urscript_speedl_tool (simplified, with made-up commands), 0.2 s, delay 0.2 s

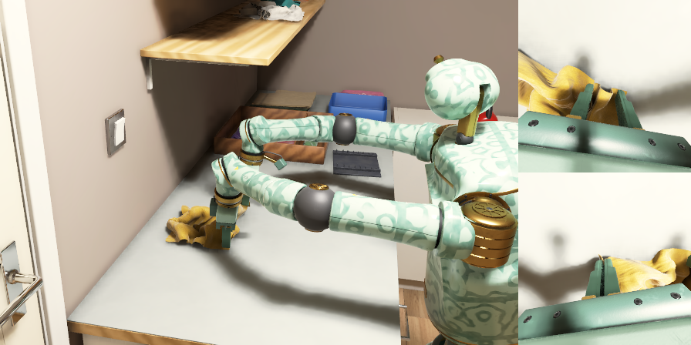R -18 698 1432, -11 99 0, -2 0 -100, 2. L -61 721 1259, -3 98 22, -7 21 -97, 37. Base. Camera 740, 1 39 92, 100 -3 0

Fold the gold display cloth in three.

right: speedl(in_tool([0.009, -0.121, 0.011, 0.02, 0.00, 0.27]), a=5)
right: rq_move(248)
left: speedl(in_tool([0.000, 0.000, 0.000, 0.00, 0.00, 0.00]), a=5)
left: rq_move(168)
set_base([0.000, 0.000, 0.00])
